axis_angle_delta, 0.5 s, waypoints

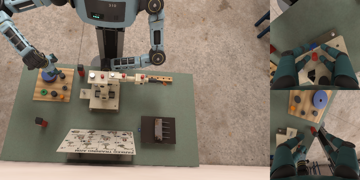R 336 -276 317, -31 10 -94, -88 -40 25, 54, tips 19 -35 131, 19 35 131, -19 35 131, -19 -35 131. L 304 12 89, 3 1 -100, 49 87 3, 26, tips 18 22 131, 19 -21 131, -19 -21 131, -19 21 131. Base. Camera 797 96 1325, -33 9 -94, -5 99 11

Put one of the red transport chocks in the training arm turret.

right position: -3.3 6.0 -2.0; rotation: 0.39 0.29 0.87 47.5; gripper: 5.4; thumb: 0.0 0.0 0.0; index: 0.0 0.0 0.1; middle: 0.0 0.0 0.1; ring: 0.0 -0.1 0.0
left position: -0.5 4.3 9.8; rotation: -0.42 -0.08 -0.90 23.6; gripper: 4.5; thumb: 0.0 0.9 0.0; index: 0.0 -1.0 0.0; middle: 0.0 -1.0 0.0; ring: 0.0 1.0 0.0
base: 0.0 0.0 0.0
